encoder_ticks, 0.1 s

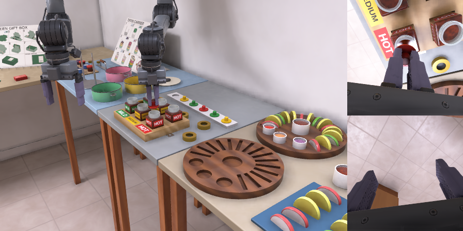R joints 19 2 0 82 13 -99 17, 546 -276 195, 5 0 -100, 49 87 2, 94. L joints 19 -9 -25 68 1 -89 12, 498 19 126, 0 0 -100, 23 97 0, 13. Torso joints 773. Base. Camera 1561 -265 573, -86 29 -42, 33 94 -3
2260,2069,2045,2987,2196,927,2236,94,2262,1943,1765,2827,2062,1033,2183,13,773,0,0,2048

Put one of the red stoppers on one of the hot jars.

2259,2069,2045,2987,2196,927,2236,94,2263,1943,1767,2811,2061,1047,2182,0,773,0,0,2048
